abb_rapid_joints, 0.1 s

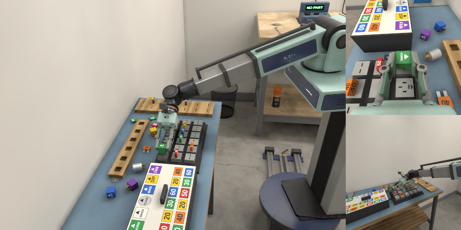R joints -6 73 100 98 70 -66 82, 725 262 902, 21 88 -42, 97 -24 0, 27. Torso joints 701. Base. Camera 674 1113 1588, 0 -84 -54, -100 3 -6
MoveAbsJ [-5.6,73.0,99.8,98.2,69.5,-65.9,81.9], vmax, fine, tool0;
g_MoveTo 26.7;
Set_torso [700.8];
Set_base [0.0,0.0,0.0];

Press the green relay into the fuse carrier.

MoveAbsJ [-5.6,72.4,100.5,98.9,70.1,-65.5,80.7], vmax, fine, tool0;
g_MoveTo 0.0;
